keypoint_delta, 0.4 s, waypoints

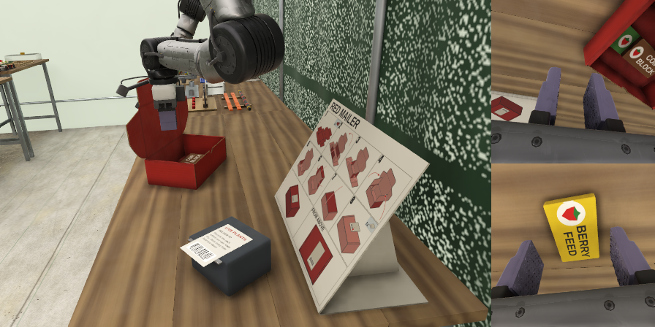R -342 430 1443, 0 100 0, -23 0 97, 74. L -207 260 902, 0 100 0, -15 0 99, 28. Base. Camera 1277, -2 39 92, 100 4 0

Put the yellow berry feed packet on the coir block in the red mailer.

R499524502501500495501500504 L500500500 B500500500
